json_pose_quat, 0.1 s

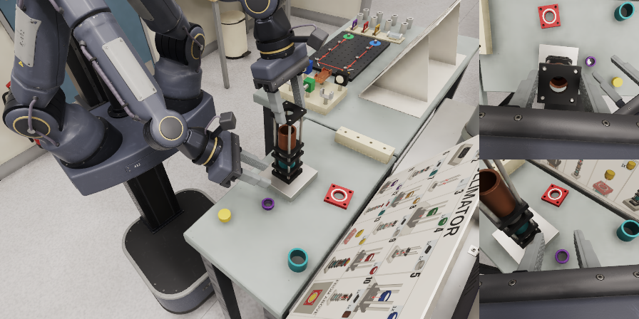R 504 78 121, 49 59 -64, 77 -64 0, 38. L 489 179 223, 25 2 -97, 7 -100 0, 53. Base. Camera 834 -220 630, -56 41 -72, 67 74 -9
{"right": {"position": [0.504, 0.078, 0.121], "rotation": [0.180, -0.820, -0.386, -0.383], "gripper": 0.038}, "left": {"position": [0.489, 0.179, 0.223], "rotation": [0.006, -0.991, -0.034, -0.128], "gripper": 0.053}, "base": [0.000, 0.000, 0.000]}

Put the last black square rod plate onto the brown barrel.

{"left": {"position": [0.489, 0.178, 0.217], "gripper": 0.043}}
